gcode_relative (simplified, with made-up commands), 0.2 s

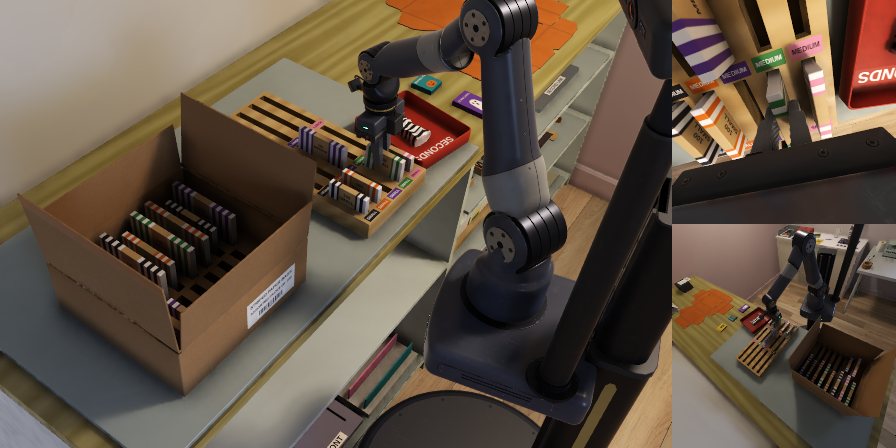R 390 -219 92, -11 0 -99, -25 -97 3, 14. Base. Camera 66 1012 1121, 23 -68 -70, -93 -37 6

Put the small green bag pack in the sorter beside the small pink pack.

G91 G1 X1.0 Y-0.1 Z-11.3 A0.1 B0.4 C0.0 S10.2
